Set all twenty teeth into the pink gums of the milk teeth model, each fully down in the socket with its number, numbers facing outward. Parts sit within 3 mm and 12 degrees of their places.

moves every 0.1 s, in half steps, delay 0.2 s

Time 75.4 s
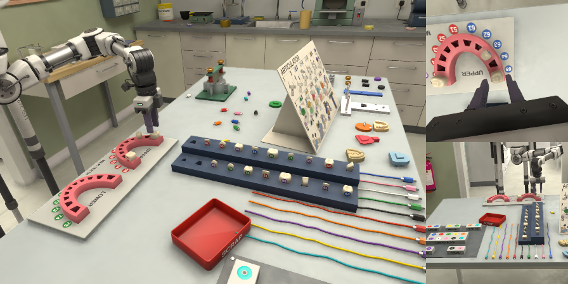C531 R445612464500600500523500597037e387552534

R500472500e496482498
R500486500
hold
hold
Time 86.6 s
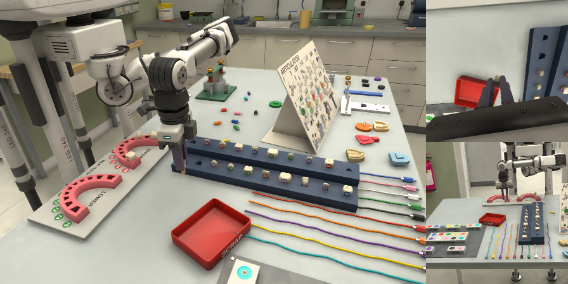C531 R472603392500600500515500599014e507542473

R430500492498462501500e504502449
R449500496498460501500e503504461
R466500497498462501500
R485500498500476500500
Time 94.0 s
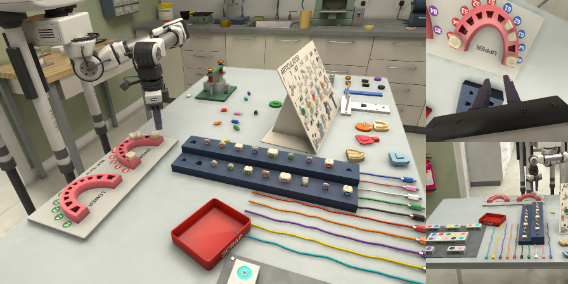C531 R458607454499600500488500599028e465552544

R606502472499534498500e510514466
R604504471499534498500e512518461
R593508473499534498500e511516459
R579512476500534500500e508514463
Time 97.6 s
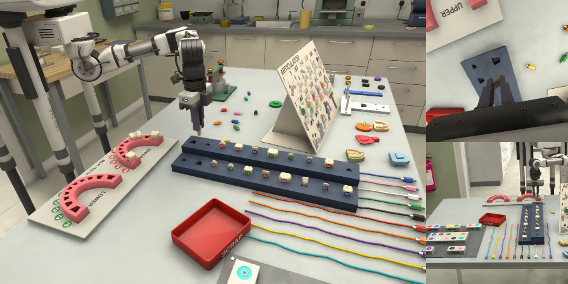C531 R480603444501600499554500584014e467554534

R384500504501532502500e499498503
R384500504501532502500e500494496
R384500504501534502500e501494490
R385502506501534502500e502498485
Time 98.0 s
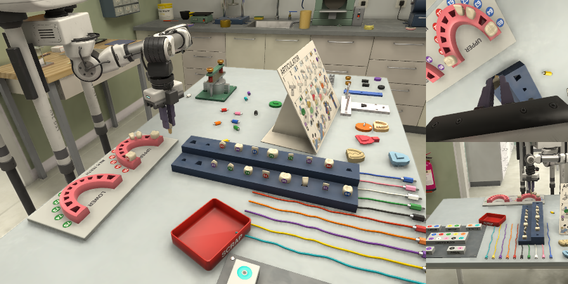C531 R457602445501600500572500570014e467553535

R386508505500532500500e504500475
R388514504500532500500e505502465
R399522502501532502500e505504462
R415528502501532502500
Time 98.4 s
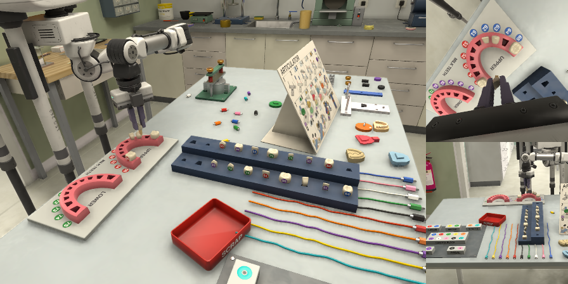C531 R433604447501600500586499551014e468553529

R441528502499532503500
R463522501498532501500
R484512500500520500500
hold
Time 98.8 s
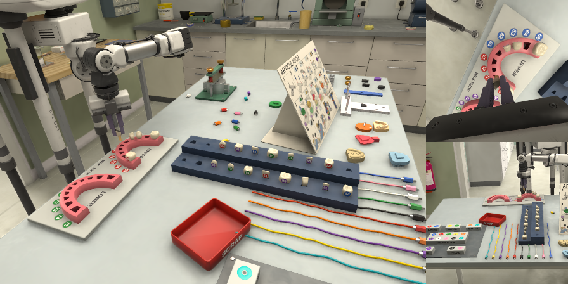C531 R420609447500600500595500530014e468555523

R500500500
hold
R500502500
R501514502
R501524502
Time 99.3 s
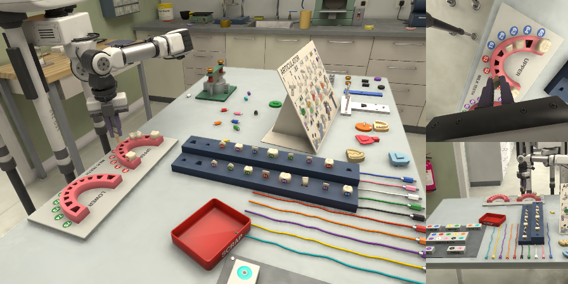C531 R419609447500600500596500527014e469556522

R501530502
R501530502
R500528500
R500524500
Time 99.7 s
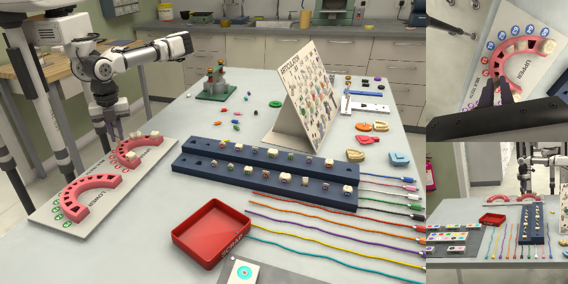C531 R419615448500600500596500527014e469559523

R500524500
R500524500
R500524500
R500522500e501502502
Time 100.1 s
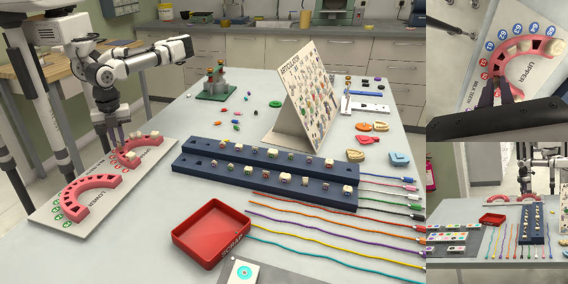C531 R419620448500600500596500527014e469561522

hold
R500512500
hold
hold
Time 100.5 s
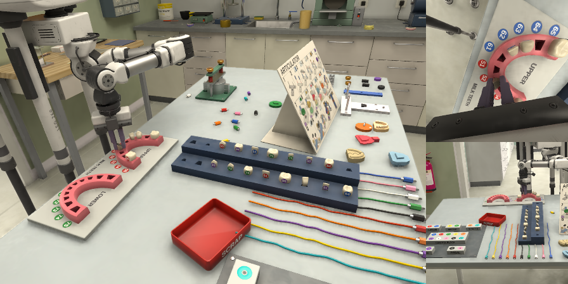C531 R419621448501600499596499527014e469561523

R500506500
R500502500501500502510
hold
hold
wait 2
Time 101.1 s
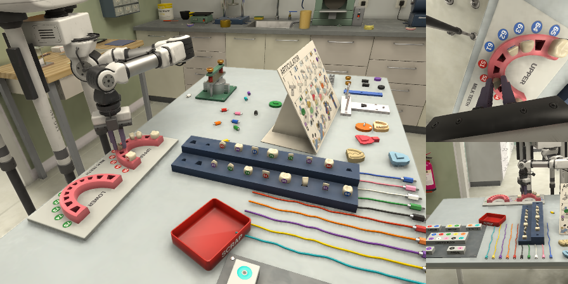C531 R419621448500600500596500527024e469561523

hold
R500484500
R502466499500500500508
R513444499500494500500
R528436497500484500500
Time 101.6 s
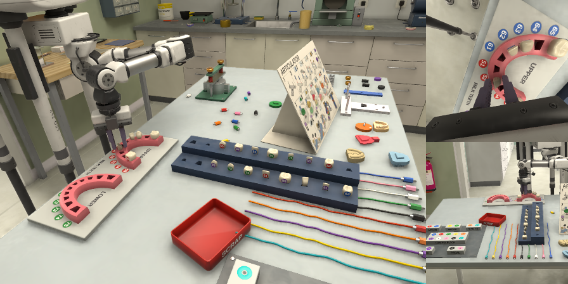C531 R419618448500600500596500527024e469560523

R561446494500476500500
R592466490500474500500e496484540
R610484490500472500500
R613496491500470500500
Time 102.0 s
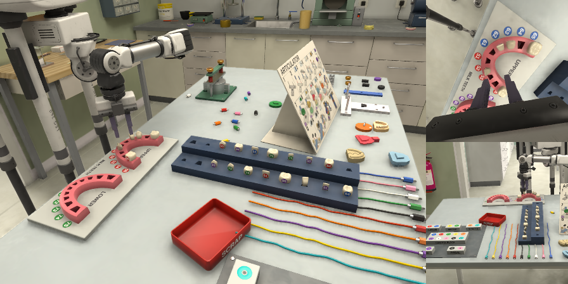C531 R431607446500600500591500541032e468556528

R612500489500470500500
R612502489500472500500e499502510
R612502489501472497500e499498503
R612500489501470497500e500498493
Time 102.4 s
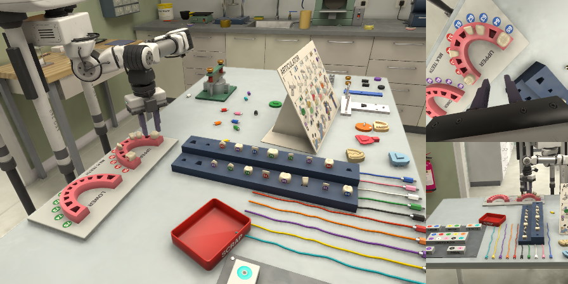C531 R454607444499600500581501559032e468557533

R611500488500472500500e502502487
R614500488500472500500e502504485
R614502488499472498500e504504475
R608504487499470498500e503504470
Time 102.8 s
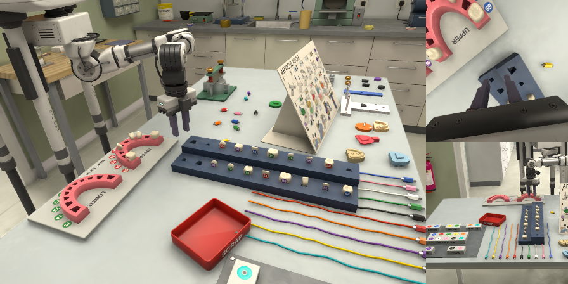C531 R478607442499600500567500574032e468557531

R598508489499470498500e503502466
R584510489499472498500
R560514492501472497500
R538514494501474497500
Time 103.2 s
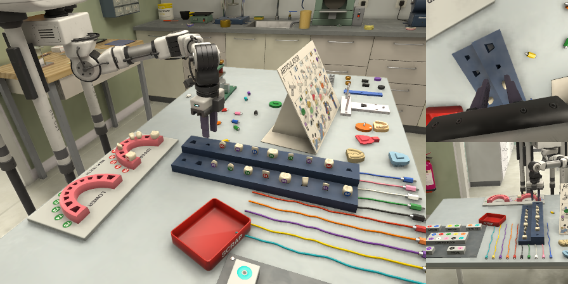C531 R498608439499600500550500586032e469558524

R519510496499482498500
hold
hold
hold
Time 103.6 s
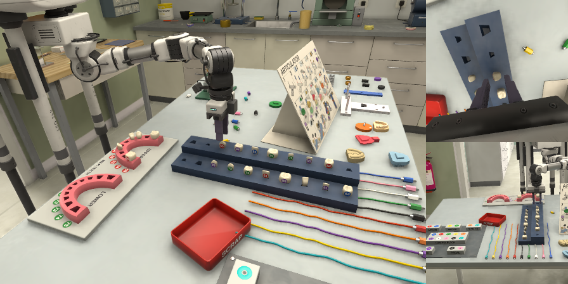C531 R504610439500600500539500592032e469559522

hold
hold
R500512500
R500524500
R500532500
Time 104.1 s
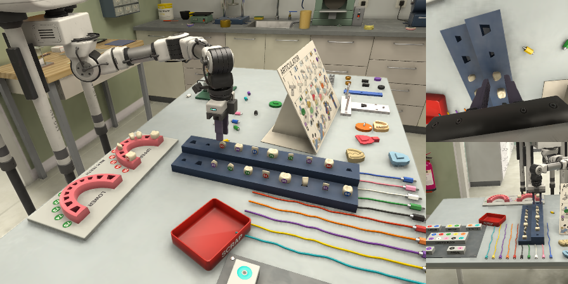C531 R504611439500600500539500592032e469560522

R500532500
R500526500
R500518500
R499510498
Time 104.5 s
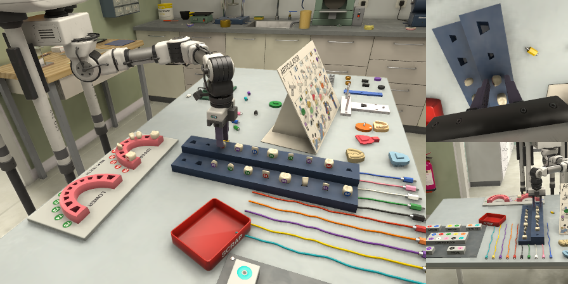C531 R504617439500600500539500592032e470563522

Re501496497
hold
R500498500500500500468
hold
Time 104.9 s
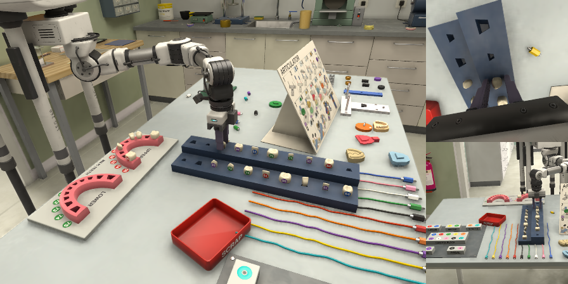C531 R504618438500600500539500592032e470563522

hold
hold
R500500500
hold
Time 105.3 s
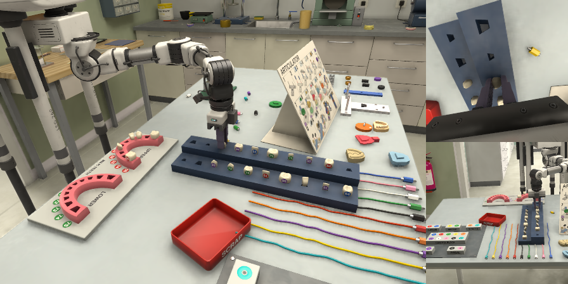C531 R504618438500600500539500592018e470563522

hold
hold
R500496500
R500492500
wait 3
R500486500
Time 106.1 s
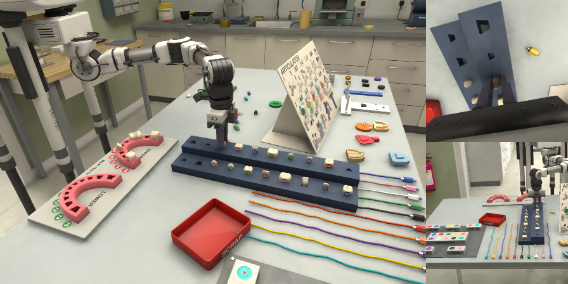C531 R504617438500600500539500592018e470563522

R498468501500502500500
R487446501500506500500
R472434500500512500500e494462506
R441444502502516499500e492462518
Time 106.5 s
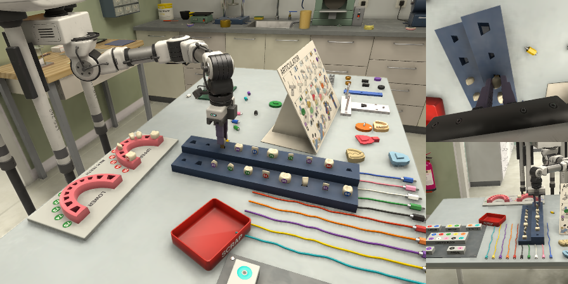C531 R503611439500600499540500591018e469560522

R411462504500518500500e495476526
R394482505501518502500e497490530
R389494505501520502500e497496527
R387500506501520502500e498496520
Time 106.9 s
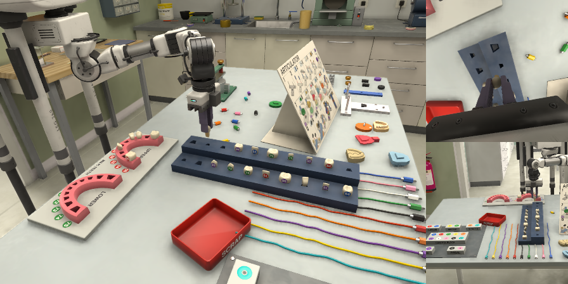C531 R487602439501600500551500586018e468554527

R388500504501520502500e498494515
R388500504501518502500e499494505
R388502504500518500500e499496498
R388502504498518501500e500496496
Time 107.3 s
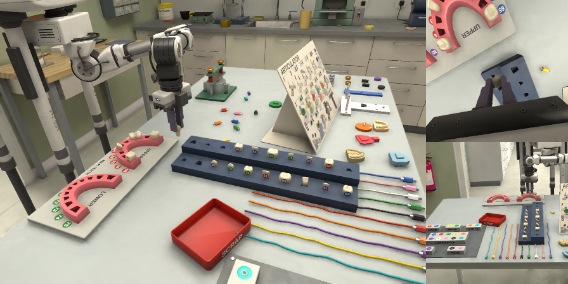C531 R463602440500600500563499578018e468553530

R386502505499520503500e501498486
R388506504501520502500e502496476
R393512503500520500500e501500467
R404520503500518500500e501500467
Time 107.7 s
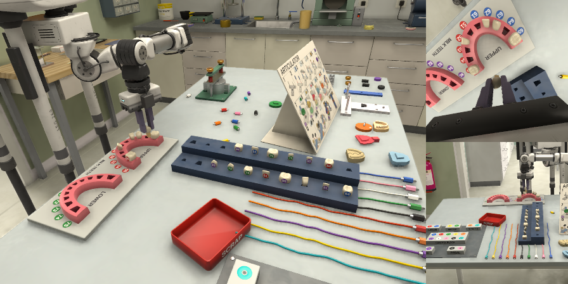C531 R440603442500600500573500568018e468552527

R420528503501518502500e502504468
R445526502501520502500e503510473
R465522500499518503500e502516480
R484512500498512501500
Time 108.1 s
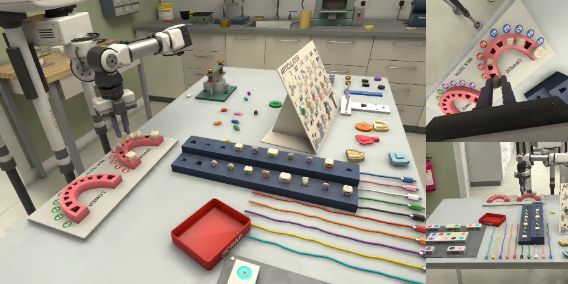C531 R424608442501600500582499558018e468553521

hold
R498500501
hold
R500502500
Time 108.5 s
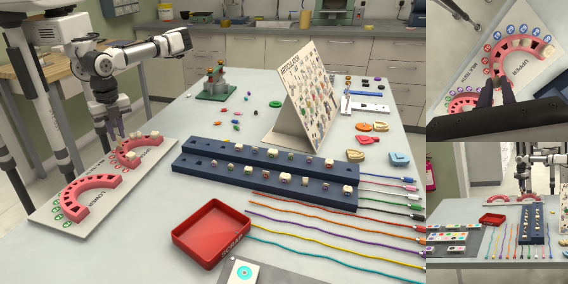C531 R421609442500600500585500553018e468554520

R499512498
R499524498
R499530498
R500530500
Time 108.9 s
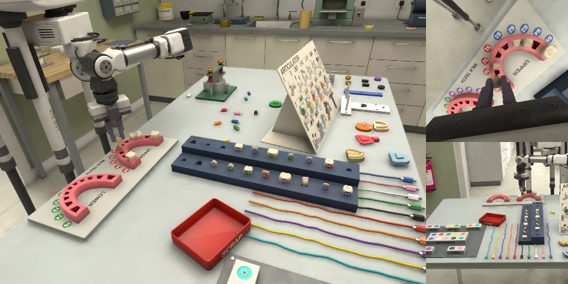C531 R421612442500600500585500553018e469555519

R500528500
R500524500
R500524500
R500524500
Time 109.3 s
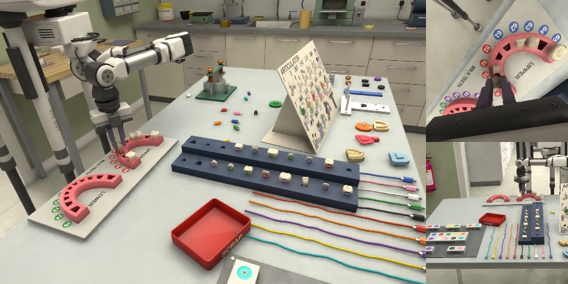C531 R421618442500600500585500553018e469558519

R500524500
R500522500e499502498
Re499500498
hold
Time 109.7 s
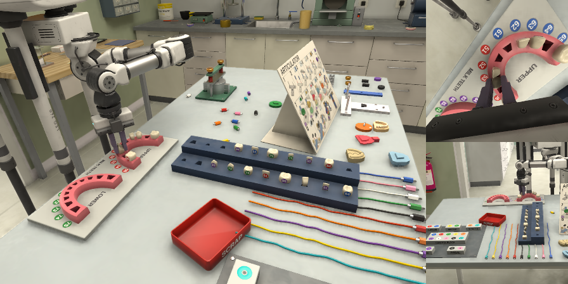C531 R421621442500600500585500553018e469560519

hold
hold
R500506500
R500502500501500502510
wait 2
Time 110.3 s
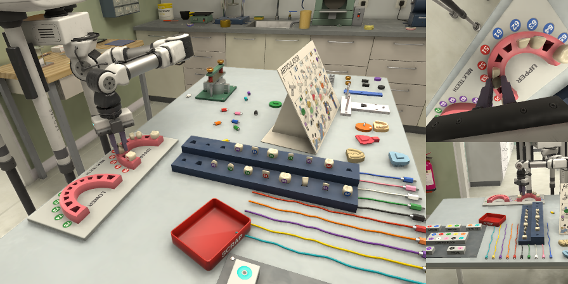C531 R421621442500600500585500553018e469559519

hold
hold
hold
R500484500
R500468500500498500500
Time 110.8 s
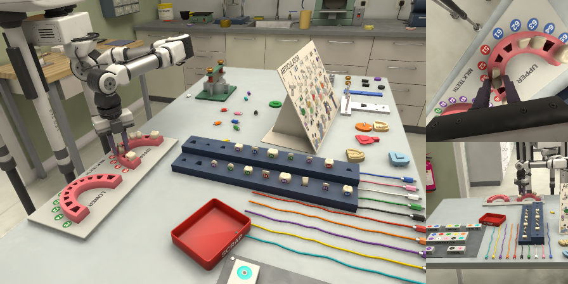C531 R421621442500600500585500553028e469560519

R508448498500494500503
R522438494500490500500
R554446485500486500500e495472515
R583464479500482500500
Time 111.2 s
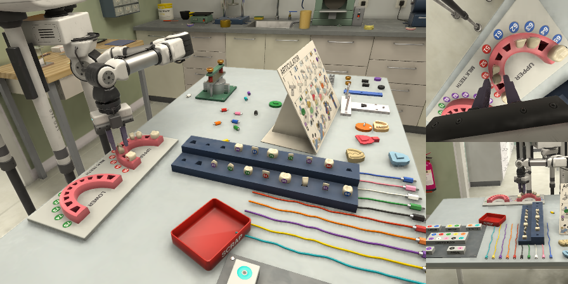C531 R422614442500600500583500556028e469556520

R600482476500480500500
R603494474500480500500
R605500473502482499500e500500500
R605500473501482497500
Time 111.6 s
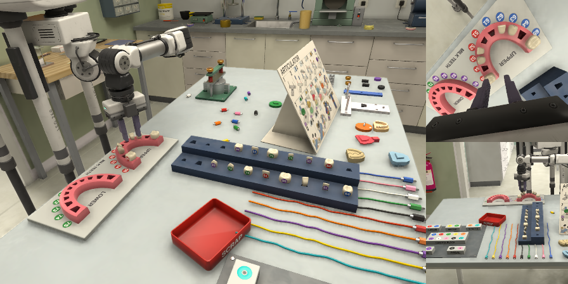C531 R439607437499600500575500566031e468555523

R604500471499480498500
R604502471499480498500
R605504473500480500500e500502477
R605504473500480500500
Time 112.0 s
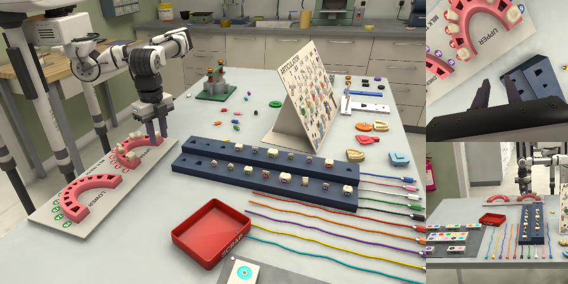C531 R461607432500600500566500576031e469556520

R602512472499480498500
R599524474499482498500
R584534478499482498500e500518465
R568536481501480497500e498514466
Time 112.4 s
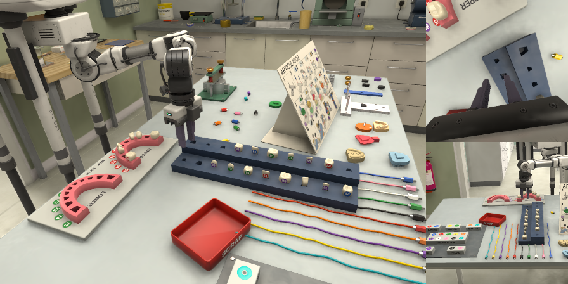C531 R482609426499600500554500584031e469558514

R547530486501480497500e498512473
R531524489499482498500e499510482
R516514495499488498500e500508493
Re501502497
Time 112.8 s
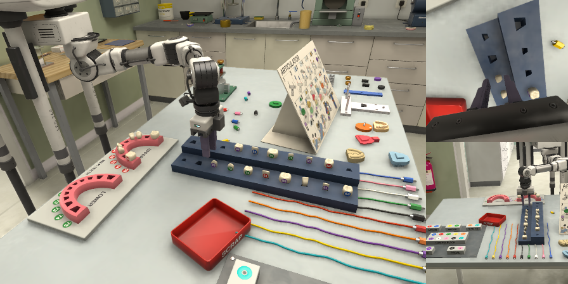C531 R496615422500600500542500591031e468561508

hold
hold
hold
hold
